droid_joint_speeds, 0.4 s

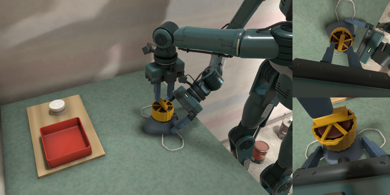R joints 23 8 -53 84 -23 -56 58, 550 -12 28, 82 7 -56, 10 -100 1, 105. L joints 81 -2 -91 47 -96 83 -35, 564 -10 136, 0 1 -100, -99 -11 0, 34. Torso joints 507. Base. Camera 841 607 649, -26 -75 -61, -94 33 0

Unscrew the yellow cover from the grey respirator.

[0.00, 0.00, 0.00, 0.00, 0.00, 0.00, 0.00, 0.15, -0.08, -0.04, -0.03, -0.08, -0.03, -0.08, -0.04, 0.72, 0.000, 0.000, 0.000, 0.000]
